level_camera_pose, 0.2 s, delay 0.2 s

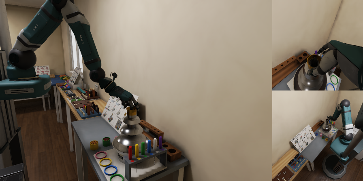R -25 270 801, 32 86 39, 76 1 -65, 49, tips 15 3 125, 15 90 125, 7 44 69. Base. Camera 564, 0 22 98, 100 0 0
R494567450532586539576501435049t500500500i500500500m500500500 B500500500

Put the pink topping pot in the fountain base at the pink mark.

R492554454525589538581502441049t500499500m500499505
